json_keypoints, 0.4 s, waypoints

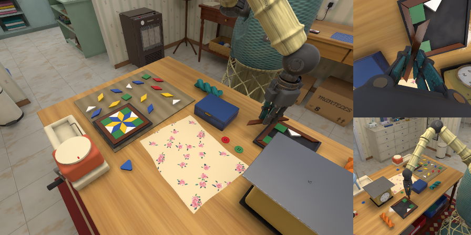R 631 64 110, -1 -1 -100, 85 53 -1, 17. Base. Camera 1185 -66 577, -64 -29 -71, -40 92 -1
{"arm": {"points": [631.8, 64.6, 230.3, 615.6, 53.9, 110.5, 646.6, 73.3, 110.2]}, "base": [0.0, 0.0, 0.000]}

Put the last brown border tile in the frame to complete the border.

{"arm": {"points": [657.6, 206.8, 193.8, 649.2, 194.0, 73.8, 664.7, 220.7, 73.8]}, "base": [0.2, 0.0, 0.000]}
